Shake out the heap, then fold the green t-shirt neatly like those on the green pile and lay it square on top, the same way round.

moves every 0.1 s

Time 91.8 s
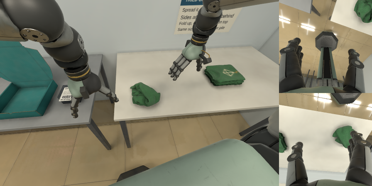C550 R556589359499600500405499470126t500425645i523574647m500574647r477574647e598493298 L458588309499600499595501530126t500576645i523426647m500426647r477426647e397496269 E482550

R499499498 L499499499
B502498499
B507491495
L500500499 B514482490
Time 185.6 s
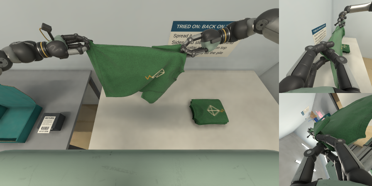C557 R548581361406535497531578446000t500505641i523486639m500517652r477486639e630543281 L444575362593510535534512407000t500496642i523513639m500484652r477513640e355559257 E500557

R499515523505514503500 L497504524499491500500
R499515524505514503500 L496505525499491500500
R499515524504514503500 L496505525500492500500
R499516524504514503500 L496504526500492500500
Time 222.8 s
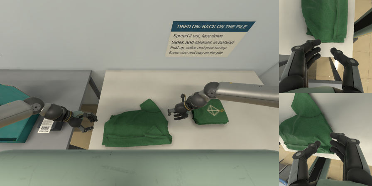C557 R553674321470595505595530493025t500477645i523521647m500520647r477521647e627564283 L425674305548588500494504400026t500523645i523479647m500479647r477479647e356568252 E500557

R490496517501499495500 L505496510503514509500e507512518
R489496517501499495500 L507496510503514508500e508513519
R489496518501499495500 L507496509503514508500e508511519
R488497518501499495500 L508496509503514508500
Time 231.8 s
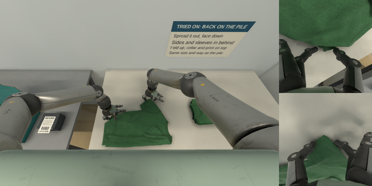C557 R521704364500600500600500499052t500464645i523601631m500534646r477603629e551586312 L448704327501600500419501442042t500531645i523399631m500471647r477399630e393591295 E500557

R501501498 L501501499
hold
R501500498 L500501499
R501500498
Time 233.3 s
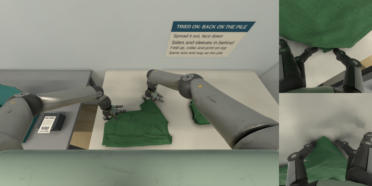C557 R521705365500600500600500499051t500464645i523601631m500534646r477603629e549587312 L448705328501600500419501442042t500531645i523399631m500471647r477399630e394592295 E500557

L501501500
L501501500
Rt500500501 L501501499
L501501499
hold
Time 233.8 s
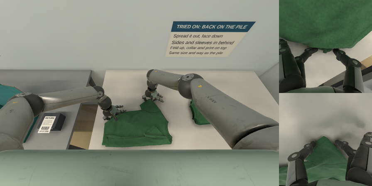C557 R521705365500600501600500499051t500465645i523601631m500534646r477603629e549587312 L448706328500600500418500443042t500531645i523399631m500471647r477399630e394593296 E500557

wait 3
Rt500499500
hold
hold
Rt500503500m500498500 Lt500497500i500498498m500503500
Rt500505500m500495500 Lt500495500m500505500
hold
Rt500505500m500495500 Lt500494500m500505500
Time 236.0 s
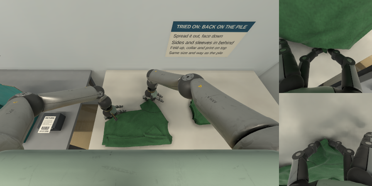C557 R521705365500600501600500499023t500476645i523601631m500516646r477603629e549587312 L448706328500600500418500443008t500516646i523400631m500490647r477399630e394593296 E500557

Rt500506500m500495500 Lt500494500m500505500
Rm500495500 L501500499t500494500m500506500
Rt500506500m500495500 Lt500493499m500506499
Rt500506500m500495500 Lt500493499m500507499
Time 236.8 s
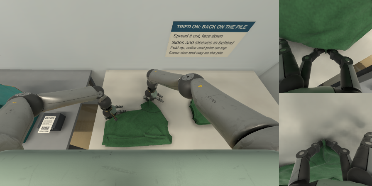C557 R521705365500600501600500499004t500485645i523601631m500506647r477603629e549587312 L448706328500600500418500443000t500512646i523400632m500494648r477400631e394592296 E500557

Rt500506499m500494499 Li500506505r500506505
R503501497t500507499m500494499 Li500505504r500505503
Rt500507497i500501499m500491496r500499501 Li500503502r500504503
Rt500518492i500499501m500475486r500496504 Li500503502
R503501497t500528485i500496503m500462473r500494505 Lr500505503
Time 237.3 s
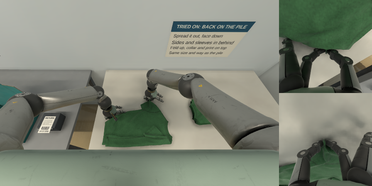C557 R521705365500600501600500499001t500486646i523600631m500505648r477602630e549587312 L448706328500600500418500443000t500511646i523410639m500494647r477409639e394592296 E500557

Rt500532481i500493505m500457466r500494505 Li500503502r500502501
Ri500493506r500494505
Ri500494505m500458467r500494505 Lr500503501
Ri500493504r500494505 L501501499r500504502
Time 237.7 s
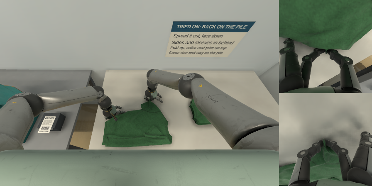C557 R521705365500600500600500499000t500487646i523594637m500505647r477595635e550587312 L448706328500600500418500443000t500511646i523412641m500494647r477412640e394592296 E500557

Rt500531482i500494504r500494504 Lr500505503
Ri500497502r500496503 Lr500506503
Ri500501499r500497502
Rr500497502 Lr500503501
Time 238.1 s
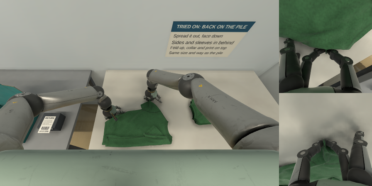C557 R521705365500600500600500499000t500487646i523585642m500505647r477590639e549587312 L448706328500600500418500443000t500511646i523413641m500494647r477418644e394592296 E500557

R502500498r500499501 L501500500r500503501
R502499498r500499501 L499498502
R502497498 L496496505
R502494498499501500500r500500499 L493493508
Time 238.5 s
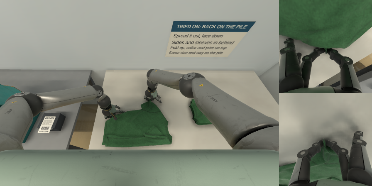C557 R521704364500600500600500499000t500487646i523584643m500505647r477588641e550586312 L447705329500600500418500443000t500511646i523413641m500494647r477422645e394592295 E500557

R502493497r500501499 L492491509501501500500
R501494497r500500499 L491493510500504499500
R501496497r500495503 L492496509500507499500
R501496498 L491496509500508500500
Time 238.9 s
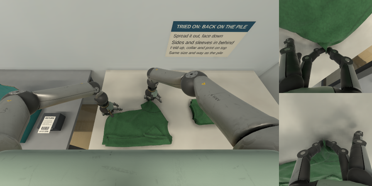C557 R521702364500600499600500498000t500487646i523584643m500505647r477586641e552585313 L443703334501600500414501449000t500511646i523413641m500494647r477422645e392589296 E500557

R502497498r500494503 L491496509500510501500
R502497498 L491497509500510501500
L491498509500510500500
R502498498r500497501 L491498509501510500500
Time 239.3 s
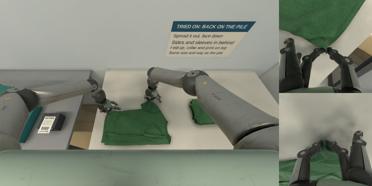C557 R521702364500600499600500498000t500487646i523584643m500505647r477581644e553584313 L439702338500600500407500462000t500511646i523413641m500494647r477422645e392587297 E500557

R502498497r500497501 L491498508501509500500
L494498505500507500500
L496499504500505500500
hold
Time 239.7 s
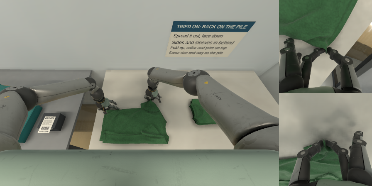C557 R522701364500600499600500498000t500487646i523584643m500505647r477578645e554584313 L436702341501600500404501471000t500511646i523413641m500494647r477422645e392586298 E500557

hold
hold
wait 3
R501494496501500500500 L500497498501500500500
R501487494502500500500 L500495497502501500500
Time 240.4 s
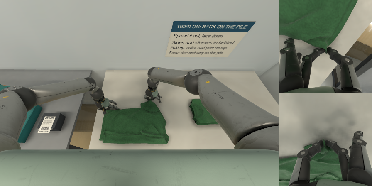C557 R522700363501600500600499498000t500487646i523584643m500505647r477578645e555583313 L436701341501600501404501471000t500511646i523413641m500494647r477422645e391586297 E500557

R501481491503500500500 L501493496503502500500
R500479487503500500500 L501492496504502499500
R500479484504500499500 L500492495504503499500
R500481482505500499500 L500493495505503499500
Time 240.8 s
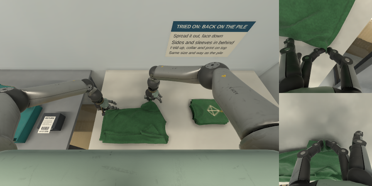C557 R521693359501600505600499498000t500487646i523584643m500505647r477578645e566577316 L436699340502600506403504475000t500511646i523413641m500494647r477422645e387584295 E500557

R501484480505501499500 L499494495506504499500
R501485478506501499500 L500495493507504498500
R500486476507500499500 L500496492507504498500
R500489474506500499500 L500496492507504499500
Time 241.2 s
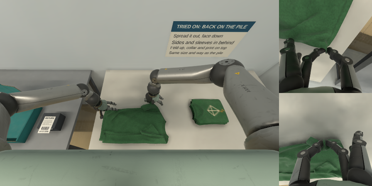C557 R521685349503599516600497497000t500487646i523584643m500505647r477578645e576573315 L436696337506599516402509481000t500511646i523413641m500494647r477422645e380583290 E500557

R501493473506501498500 L500496493507504499500
R501495474506500498500 L500497493507504498500
R501497474506500499500 L499498493507504498500
R501498474506501499500 L500498492507504499500
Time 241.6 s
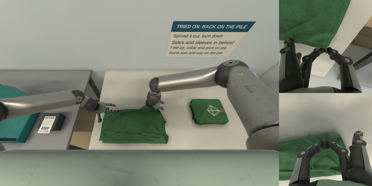C557 R521684338506597525600495496000t500487646i523584643m500505647r477578645e580573314 L435696335509596526401512488000t500511646i523413641m500494647r477422645e375581284 E500557

R501499473506501499500 L500498491507504499500
R501499473506500498500 L500498491507504498500
R501499473506500498500 L500499491506504498500
R500500474506500499500 L500499492506504499500e494497493
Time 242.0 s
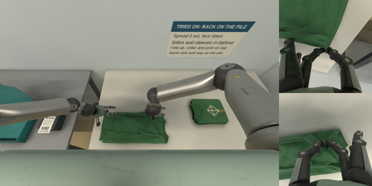C557 R521683327508594533600493495000t500487646i523584643m500505647r477578645e579576314 L435695332513593534401516495000t500511646i523413641m500494647r477422645e371581279 E500557

R501502474506500499500 L500500492507504499500
R501504474506501498500 L501500493507504498500
R500506474506501498500 L501501492506504498500
R500509474506500498500 L500501492507503499500
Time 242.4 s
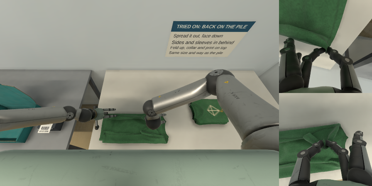C557 R521685318511591540599491493000t500487646i523584643m500505647r477578645e574583313 L435695329517590541402518502000t500511646i523413641m500494647r477422645e368580274 E500557

R501510476506500499500 L500502492507503499500
R500511476506501499500 L500502492506504499500
R500511476505501499500e472518493 L501502493506504499500
R500512476505500499500e458506499 L501503491506504499500
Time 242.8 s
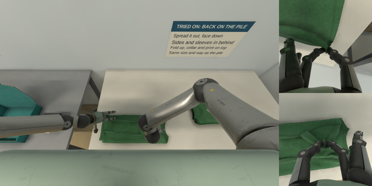C557 R521690307512587548599490492000t500487646i523584643m500505647r477578645e564591310 L435697326521585548402519509000t500511646i523413641m500494647r477422645e366581271 E500557

R499512477505500498500e441497501 L501504491506503498500
R500513478505500498500e432494497 L500505491506503499500
R500514481505501499500e442499491 L500506492505503499500
R500514483503501499500e460506486 L501507492504502499500
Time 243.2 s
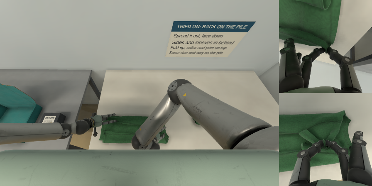C557 R520697298514583555599489491000t500487646i523584643m500505647r477578645e540591308 L435699323525580554403521515000t500511646i523413641m500494647r477422645e367583268 E500557

R501513486 L502506494
R502510490 L502504495
R501505494500500500500 L502502498
hold
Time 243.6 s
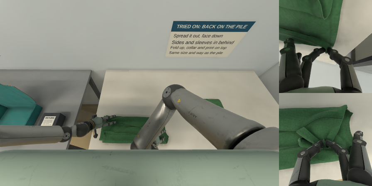C557 R520700295514582555599489491000t500487646i523584643m500505647r477578645e534594305 L436701322526580555403521515000t500511646i523413641m500494647r477422645e367585267 E500557

hold
hold
hold
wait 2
Rt500530482i500503498m500459468 L501497498t500470482m500541469
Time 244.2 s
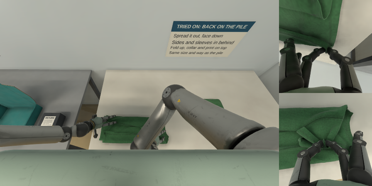C557 R520700295515582555599489491000t500487646i523584643m500505647r477578645e534594305 L436701322526580554403521515000t500511646i523413641m500494647r477422645e367585267 E500557

Rt500518489i500507495m500473481r500507497 L500496497t500482489i500496497m500527482r500493497
Rt500498497i500514490m500502496r500517491 L500497497t500503497i500493495m500499496r500486492
Rt500484499i500520485m500521499r500523485 Lt500517499i500486489m500480499r500482489
Rt500482500m500525500r500518487 Lt500520500i500488490m500476500r500484490
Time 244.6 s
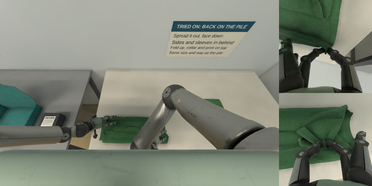C557 R520700295515582555599488491005t500485644i523592638m500508645r477592638e534594305 L435700321526580555403521515004t500513644i523407637m500491645r477411639e367585267 E500557

Rt500482501i500511491m500525501r500509493 Lt500520501m500476501r500487490
Rt500491500m500511500r500505496 Lt500510500i500496496m500489500
Rt500497500m500502500 Lt500503500m500498500
R501500499
